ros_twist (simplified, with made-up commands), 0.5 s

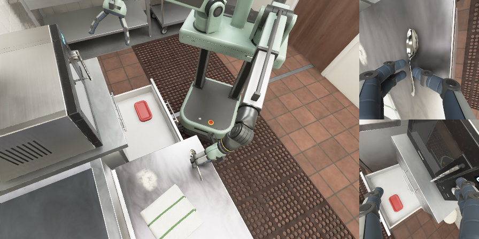R 495 -490 681, 63 -6 -78, 29 -91 31, 126, tips 0 -75 146, 12 74 147, -12 74 147. L 802 48 440, 29 -38 -88, -52 70 -48, 10, tips 0 -4 139, 12 -31 147, -12 -31 147. Camera 1086 20 1239, -49 -14 -86, -35 94 5

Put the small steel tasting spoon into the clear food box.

right_twist: {linear: {x: 0.000, y: 0.000, z: 0.000}, angular: {x: 0.00, y: 0.00, z: 0.00}}
right_gripper: {position: 0.126}
right_thumb: {thumb_x: 0.000, thumb_y: 0.000, thumb_z: 0.000}
right_index: {index_x: 0.000, index_y: 0.000, index_z: 0.000}
right_middle: {middle_x: 0.000, middle_y: 0.000, middle_z: 0.000}
left_twist: {linear: {x: 0.000, y: -0.001, z: -0.013}, angular: {x: 0.00, y: 0.00, z: 0.00}}
left_gripper: {position: 0.011}
left_thumb: {thumb_x: 0.000, thumb_y: 0.000, thumb_z: 0.000}
left_index: {index_x: 0.000, index_y: 0.000, index_z: 0.000}
left_middle: {middle_x: 0.000, middle_y: 0.000, middle_z: 0.000}
